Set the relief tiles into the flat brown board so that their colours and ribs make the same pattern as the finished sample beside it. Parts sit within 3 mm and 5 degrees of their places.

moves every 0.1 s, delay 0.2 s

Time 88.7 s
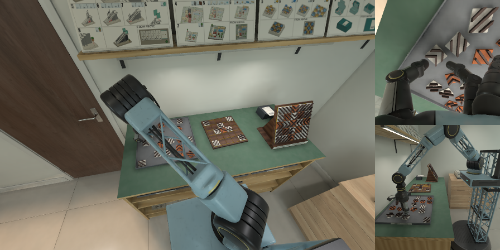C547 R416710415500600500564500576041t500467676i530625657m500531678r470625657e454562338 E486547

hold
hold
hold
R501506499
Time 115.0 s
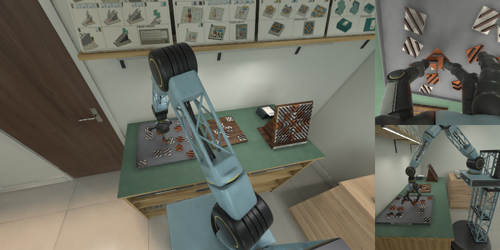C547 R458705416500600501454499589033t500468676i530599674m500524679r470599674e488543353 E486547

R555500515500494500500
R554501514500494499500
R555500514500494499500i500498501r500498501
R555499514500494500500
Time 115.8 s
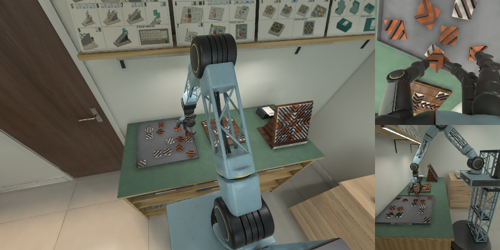C547 R502703428500600500439500579033t500468676i530595676m500524679r470595676e517539363 E486547

R555500514500494500500
R555500514500494500500e533504507
R554500514500494500500e531505506
R554500515500494500500
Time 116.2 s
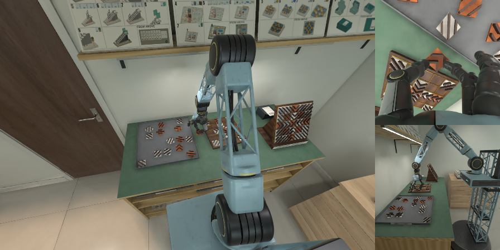C547 R524703434500600500432500574033t500468676i530595676m500524679r470595676e532539366 E486547

R555500514500494499500
R555499515500494499500
R553500514500494500500
R554500514501494500500
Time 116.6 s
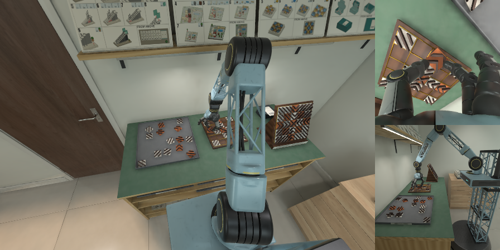C547 R546704440500600500426500567033t500468676i530595676m500524679r470595676e545542369 E486547

R555500514501494500500
R554499514500494500500
R554500515500494500500
R555502515500494499500
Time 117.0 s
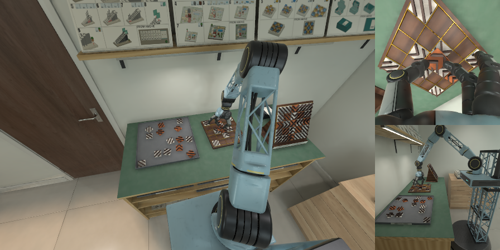C547 R569703446500600500420500561033t500468676i530595676m500524679r470595676e560545370 E486547

R552502514501494499500
R545502512501495500500
R537502509501496500500
R529505507500497500500
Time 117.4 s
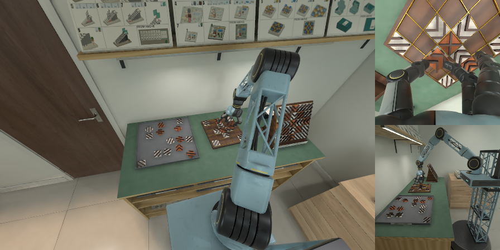C547 R590704452500600500416500554033t500468676i530595676m500524679r470595676e573551372 E486547

R520506506500498499500
R512508504
R506507502501499500500
R503506500
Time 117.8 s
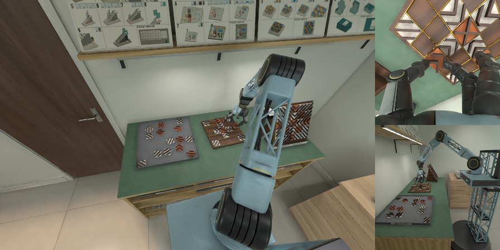C547 R601706455500600500413500550033t500468676i530595676m500524679r470595676e581557373 E486547

R501504500
R499503500
hold
hold
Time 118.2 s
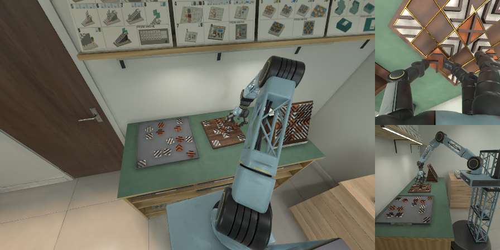C547 R602709456500600500413500550033t500468676i530595676m500524679r470595676e583559373 E486547

hold
R499505501499500500500
R499509501498501501500
R499512501
R500510501
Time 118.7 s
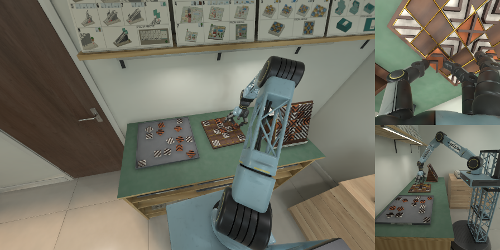C547 R602709456500600500413500550033t500468676i530595676m500524679r470595676e583559374 E486547

R499509500
R499507501
R500504500
R500502500
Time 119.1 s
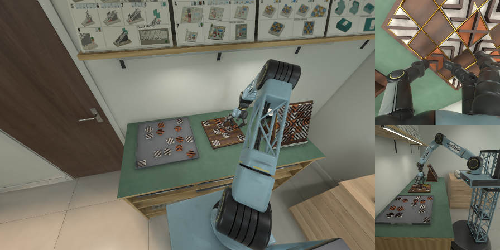C547 R602714456499600499414500550033t500468676i530595676m500523679r470595676e583563376 E486547

hold
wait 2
R500501500t500507498i500508496m500492497r500508496
Rt500503499i500517491m500501499r500517491
Rt500500499i500522487m500507500r500522487
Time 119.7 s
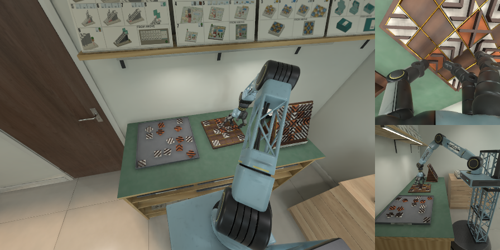C547 R602715456499600499414500550033t500467676i530595676m500523678r470595676e583564376 E486547

R500500500t500499500i500522485m500508500r500522485
R499499500i500515488r500515488
R500493500i500508493m500503500r500508493
R499487499t500499500
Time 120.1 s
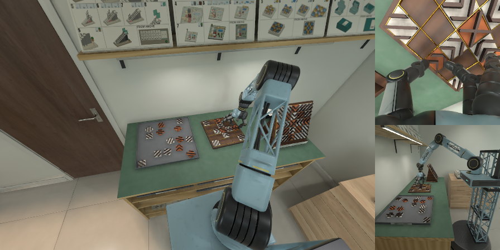C547 R602715456499600499414500550038t500468676i530617664m500528678r470617664e583564376 E486547

R495480499500501500500i500505496r500505496
R488478499499503500500
R476479500499506500500i500504497r500504497
R466483500500508500500
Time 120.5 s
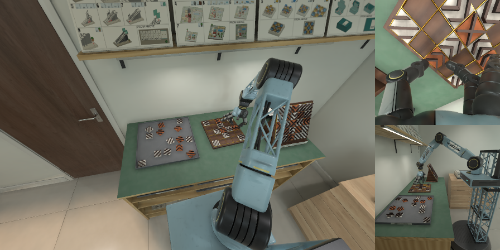C547 R601710456499600499414500551041t500466676i530622660m500531678r470622660e582561375 E486547

R456490500500510500500t500501500
R449496500500512500500
R445500500500513500500
R445500500500513500500
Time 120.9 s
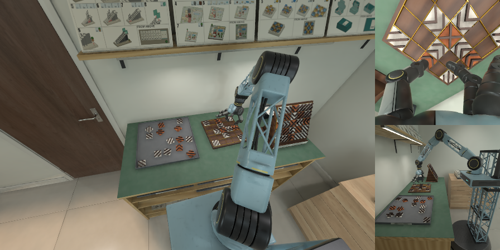C547 R588703456499600499420500560042t500466676i530625657m500531678r470625657e574554373 E486547

R446499499500512500500
R445500500500512500500
R445500500500512500500
R445500499500513500500
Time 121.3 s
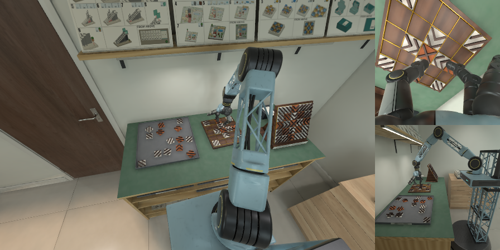C547 R566703456499600499432500573041t500467676i530624658m500531678r470624658e559551375 E486547

R446499500500513500500
R446500500500513500500
R445500500500512500500
R446500499500512499500
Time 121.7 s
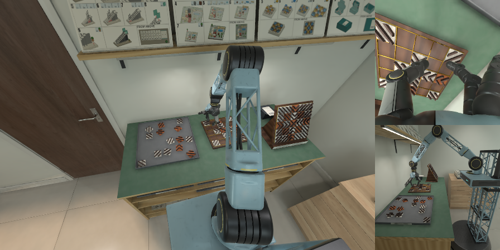C547 R544703455499600500447500585041t500467676i530624658m500531678r470624658e544549375 E486547

R446500500500512500500
R445500500500512500500
R446501500500513500500
R445502500500513500500
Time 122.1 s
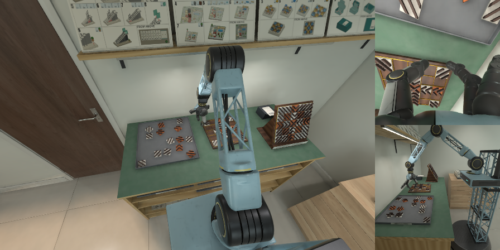C547 R522703455499600500462500593041t500467676i530624658m500531678r470624658e529550375 E486547

R445507500500513500500e459511498
R447511500500512500500
R451512499500511500500
R457508500501509500500
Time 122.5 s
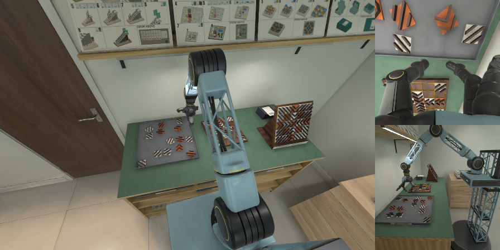C547 R500704455500600500480500598041t500467676i530624658m500531678r470624658e513553374 E486547

R467507500501508500500
R475508500500506500500
R484509499
R492508500500502500500
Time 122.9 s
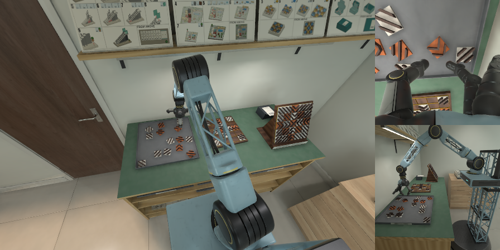C547 R482708455500600500494500600041t500467676i530624658m500531678r470624658e500558373 E486547

R496504500
hold
R500501500
hold
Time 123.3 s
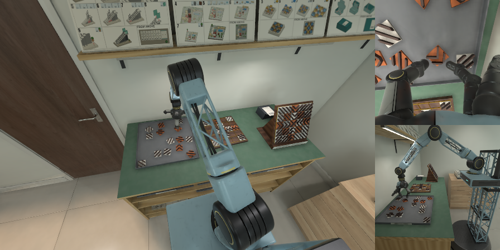C547 R477711454500600500498500600041t500467676i530624658m500531678r470624658e497561373 E486547

hold
hold
R500506499500499500500
R500512499
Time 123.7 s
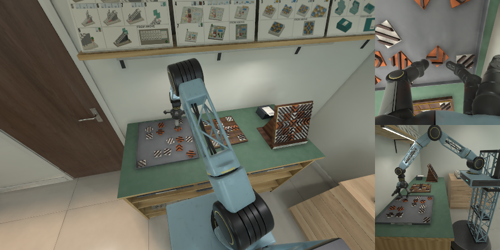C547 R477712454500600500498500600041t500467676i530624658m500531678r470624658e497561373 E486547

R500515500500499500500
R500512500
R500508500
hold
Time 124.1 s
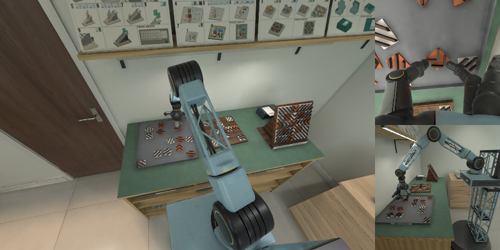C547 R477716454500600499497501600041t500467676i530624658m500531678r470624658e497564374 E486547

R500502500
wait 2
Rt500499500
Rt500502500m500498500
Rt500505500m500495500
Rm500495500
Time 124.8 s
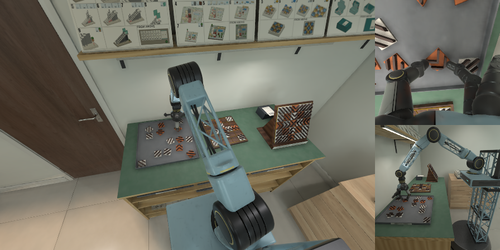C547 R477718454500600499497501600041t500467676i530624658m500531678r470624658e496565375 E486547

Rt500505500m500495500
Rt500501500m500495500
Rm500494500
hold
Rt500501500m500494500
Rm500494500
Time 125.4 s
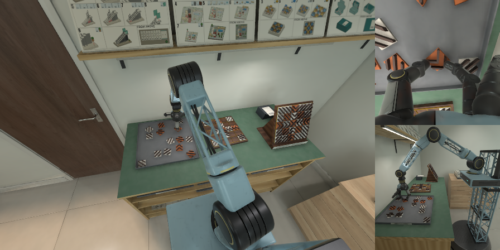C547 R477717454500600500497500600033t500469676i530624658m500525679r470624658e496565375 E486547

Rt500504499i500500499m500495498r500500499
R500502499500500500500t500507498i500497502m500491497r500497502
Rt500510497i500493506m500487495r500493506
R500501499i500493506r500493506
R500495499i500494505r500494505
R501487499i500494504r500494504
